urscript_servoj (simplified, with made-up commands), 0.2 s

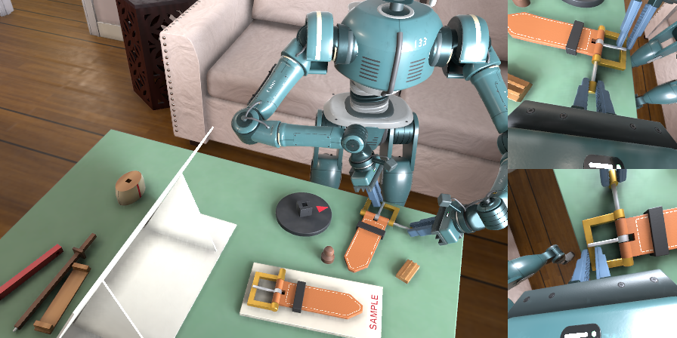R joints 52 37 -70 120 -123 73 11, 393 -33 17, 19 41 -89, 90 -43 0, 12. L joints 57 23 -58 65 -78 86 -84, 496 50 18, -32 -66 -68, -90 43 0, 15. Torso joints 431. Base. Camera 1333 -334 979, -74 -4 -67, -5 100 0
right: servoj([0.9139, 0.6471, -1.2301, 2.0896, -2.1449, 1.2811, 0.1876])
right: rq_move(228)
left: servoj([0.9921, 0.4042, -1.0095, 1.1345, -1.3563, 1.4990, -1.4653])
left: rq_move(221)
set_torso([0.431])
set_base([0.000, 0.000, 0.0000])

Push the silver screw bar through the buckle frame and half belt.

right: rq_move(255)
left: servoj([0.9887, 0.3985, -1.0116, 1.1430, -1.3582, 1.4910, -1.4561])
left: rq_move(255)
